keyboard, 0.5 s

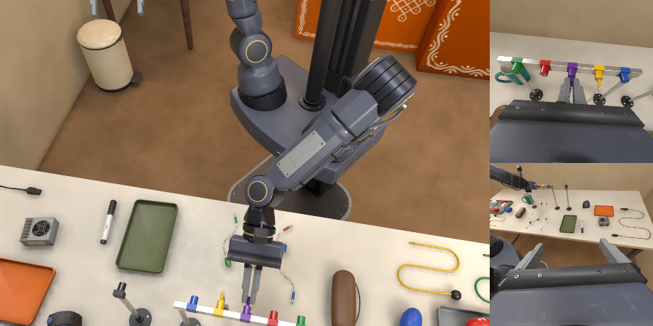R -342 687 965, 7 50 -86, -100 1 -7, 110. L 9 871 256, -15 56 -82, -98 0 18, 6. Camera 1090, 0 83 56, 100 0 0

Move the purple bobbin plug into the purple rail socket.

R> d1 w1 L> d1 z18
